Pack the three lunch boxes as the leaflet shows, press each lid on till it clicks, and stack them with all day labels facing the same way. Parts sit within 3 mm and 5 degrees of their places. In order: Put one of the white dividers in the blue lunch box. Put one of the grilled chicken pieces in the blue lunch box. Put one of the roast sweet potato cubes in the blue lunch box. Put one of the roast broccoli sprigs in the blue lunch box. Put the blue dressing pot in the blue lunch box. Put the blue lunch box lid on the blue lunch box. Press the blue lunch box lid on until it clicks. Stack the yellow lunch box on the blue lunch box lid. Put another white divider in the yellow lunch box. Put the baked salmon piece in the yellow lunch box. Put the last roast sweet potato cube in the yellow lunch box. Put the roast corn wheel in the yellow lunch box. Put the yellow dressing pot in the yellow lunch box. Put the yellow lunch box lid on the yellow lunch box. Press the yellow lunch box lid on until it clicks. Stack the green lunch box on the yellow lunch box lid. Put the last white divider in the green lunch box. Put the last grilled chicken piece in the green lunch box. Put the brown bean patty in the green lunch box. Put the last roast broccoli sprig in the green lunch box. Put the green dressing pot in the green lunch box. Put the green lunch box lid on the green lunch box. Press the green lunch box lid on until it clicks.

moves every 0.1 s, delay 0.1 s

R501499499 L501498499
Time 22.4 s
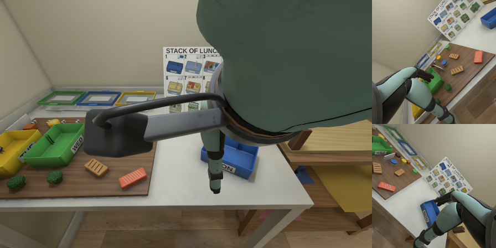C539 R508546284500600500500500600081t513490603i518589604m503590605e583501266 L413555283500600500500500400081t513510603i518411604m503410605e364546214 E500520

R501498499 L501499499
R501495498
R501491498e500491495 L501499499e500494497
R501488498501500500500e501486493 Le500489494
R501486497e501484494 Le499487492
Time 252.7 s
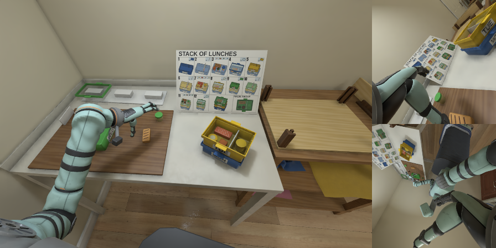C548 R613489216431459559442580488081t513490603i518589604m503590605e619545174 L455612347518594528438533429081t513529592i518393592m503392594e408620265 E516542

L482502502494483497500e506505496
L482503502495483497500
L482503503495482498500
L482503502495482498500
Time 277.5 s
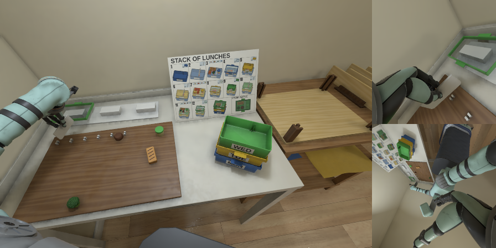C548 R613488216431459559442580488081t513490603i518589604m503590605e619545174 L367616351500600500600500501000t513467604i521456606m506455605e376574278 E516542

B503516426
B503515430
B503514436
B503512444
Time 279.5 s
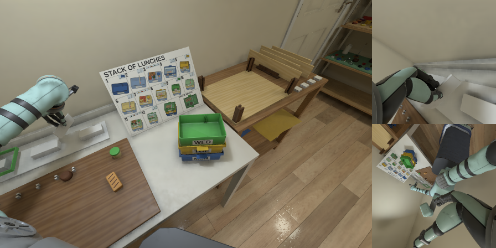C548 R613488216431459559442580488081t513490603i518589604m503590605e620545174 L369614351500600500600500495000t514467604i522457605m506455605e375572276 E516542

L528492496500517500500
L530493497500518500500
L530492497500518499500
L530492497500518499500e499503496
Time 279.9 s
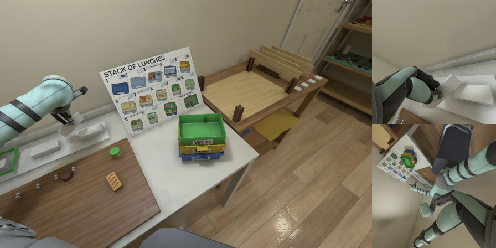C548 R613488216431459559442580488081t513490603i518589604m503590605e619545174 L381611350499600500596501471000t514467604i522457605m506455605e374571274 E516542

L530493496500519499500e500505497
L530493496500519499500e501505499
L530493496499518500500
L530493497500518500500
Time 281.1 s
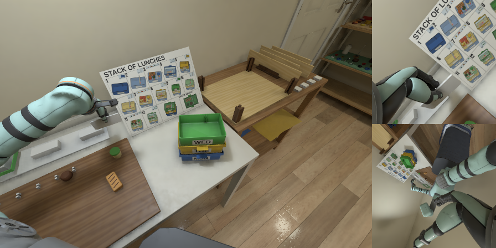C548 R613488216431459559442580488081t513490603i518589604m503590605e619545174 L421603346499600500542501409000t514467604i522457605m506455605e376576276 E516542

L530493497500519499500
L530492496500518499500
L529493496500518499500e511508512
L530493497500518499500e511510512
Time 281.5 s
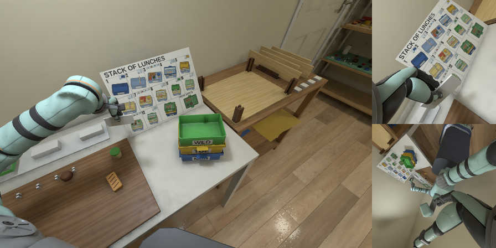C548 R613489216431459559442580488081t513490603i518589604m503590605e619545174 L435601345499600500515500401000t514467604i522457605m506455605e379578281 E516542

L530493497500519499500e512508513
L530492496500519500500e512506514
L529493496500518500500e513506514
L529493496500518499500e514506514
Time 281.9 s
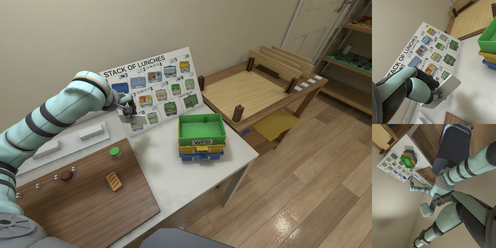C548 R613488216431459559442580488081t513490603i518589604m503590605e619545174 L449598343499600500486500401000t514467604i522457605m506455605e384581286 E516542

L530493496500518499500e515507514
L530493497500518499500e517507515
L530493497500519499500e518505515
L529493496500519499500e519505515
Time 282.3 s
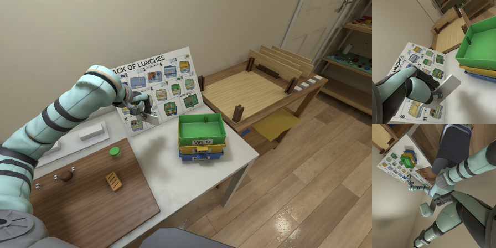C548 R613488216431459559442580488081t513490603i518589604m503590605e619545174 L462596342499600500460500408000t514467604i522457605m506455605e391584293 E516542

L529492496500518499500e521505516
L530493496500518500500e522504516
L530493497500518500500e523503515
L529493496500518499500e524503514
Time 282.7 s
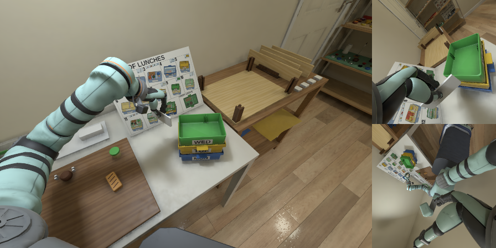C548 R613488216431459559442580488081t513490603i518589604m503590605e619545174 L476593341499600500436500423000t514467604i522457605m506455605e400585300 E516542

L529493496500518499500e524503514
L529493497500518499500e526502514
L529492497500519499500e527500513
L529492496500519499500e528499512
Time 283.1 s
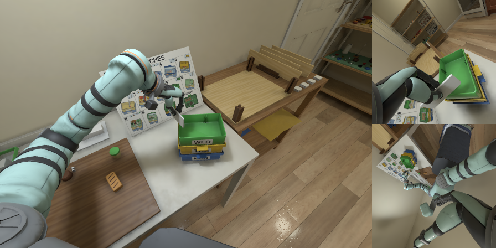C548 R613488216431459559442580488081t513490603i518589604m503590605e619545174 L489591340500600500417500444000t514467604i522457605m506455605e411586307 E516542

L529493496500518500500e529499511
L529494496501518500500
L530497496500518499500
L528500497500517499500
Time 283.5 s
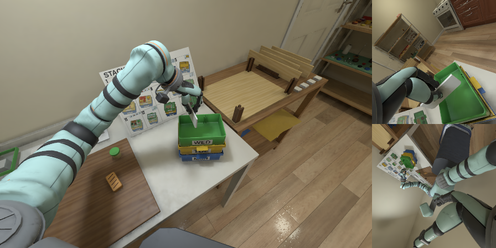C548 R613489216431459559441580488081t513490603i518589604m503590605e619545174 L502588338499600500405499470000t514467604i522457605m506455605e424585312 E516542

L522505498501515499500
L516510498500513499500
L508512498500508499500
L503512498
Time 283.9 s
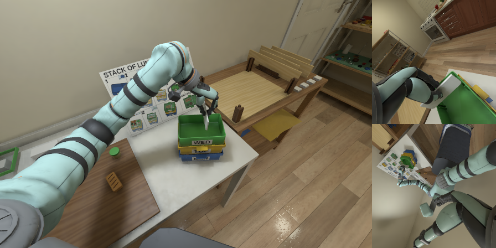C548 R613489216431459559441580488081t513490603i518589604m503590605e619545174 L513591338500600500400500493000t514467604i522457605m506455605e434586313 E516542

L500507499501501500500
hold
hold
hold
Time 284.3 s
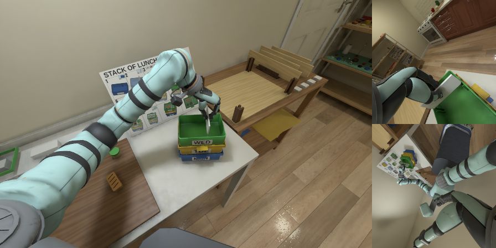C548 R613489216431459559442580488081t513490603i518589604m503590605e619545174 L514595338500600501400500496000t514467604i522457605m506455605e435588312 E516542

hold
hold
L497498499
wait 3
L500500499500499504500
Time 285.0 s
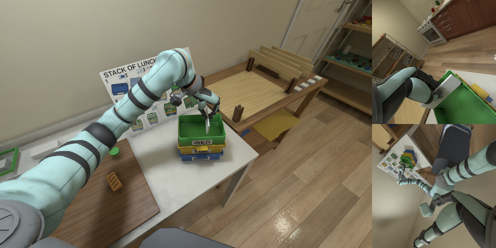C548 R613489216431459559442580488081t513490603i518589604m503590605e619545174 L514595337500600501400500496000t514467604i522457605m506455605e434588312 E516542

L502502499500499508500e509492505
L503503500501498511500
L503503500502498512500
L503502500502498511500
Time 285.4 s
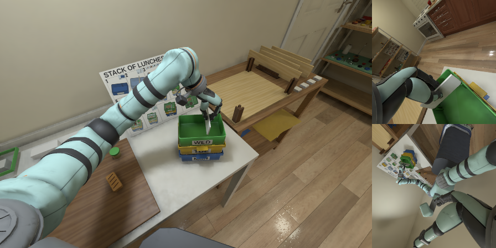C548 R613489216431459559442580488081t513490603i518589604m503590605e619545174 L515596337489599501401489494000t514467604i522457605m506455605e437585314 E516542

L503502499501499509500
L502502499
L502502499500500501500
L502502499
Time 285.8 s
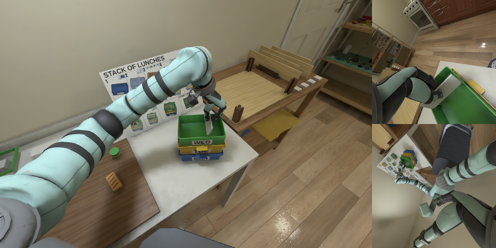C548 R613489216431459559441580488081t513490603i518589604m503590605e619545174 L516598338476597502403476492000t514467604i522457605m506455605e441580316 E516542

L501501499500500498500
L497501499501500492500
L492500499501500485500
L489501499501500481500e482533483
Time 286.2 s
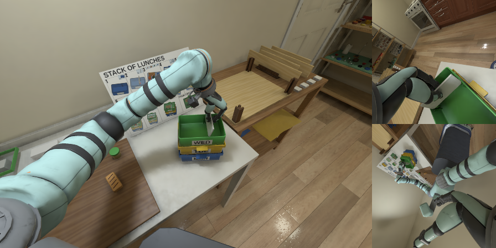C548 R613489216431459559441580488081t513490603i518589604m503590605e619545174 L517599338481598502402481492000t514467604i522457605m506455605e440583315 E516542

L490501499501499482500e485533481
L493501499501499489500
L497500499500500496500
hold
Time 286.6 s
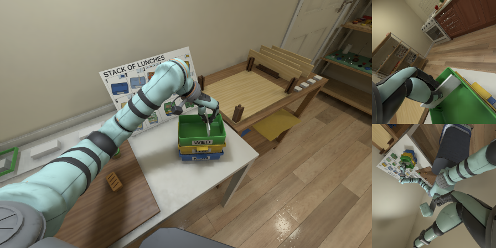C548 R613488216431459559442580488081t513490603i518589604m503590605e619545174 L514600337504600504400505491000t514467604i522457605m506455605e434595308 E516542

hold
L499507499
L499515499
L499514499
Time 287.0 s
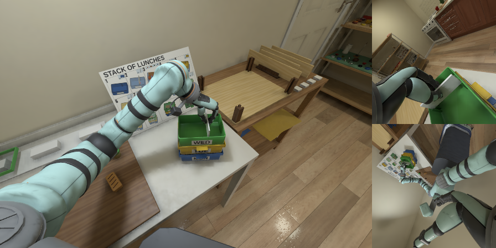C548 R613488216431459559441580488081t513490603i518589604m503590605e619545174 L514601337505600503400505491000t514467604i522457605m506456605e433596308 E516542

L499511500
L499508499
L499505499
L499502499
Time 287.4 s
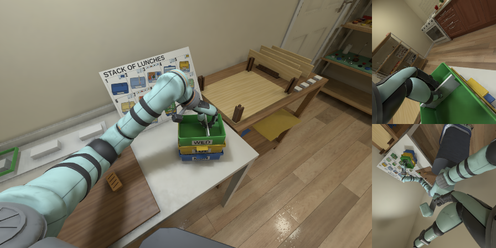C548 R613488216431459559442580488081t513490603i518589604m503590605e619545174 L514607337505600503400505492000t514467605i522457605m506456605e433599305 E516542

hold
hold
Lt502486495i496508497m499506497
Lt501495499i499503499m500502499
Lt500501500i500499500m500499500
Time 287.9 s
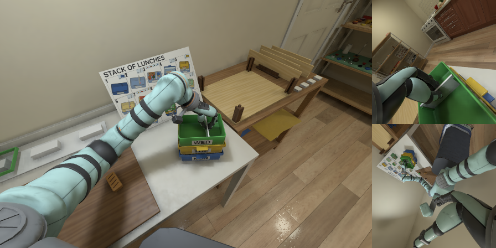C548 R613488216431459559442580488081t513490603i518589604m503590605e619545174 L514608337505600503400505491000t514467605i521457605m505456605e433600305 E516542

Lt500501500
Lt500501500i500498500m500498500
Lt501502500i500498500m500498500
Lt500505500i501492500m500494500
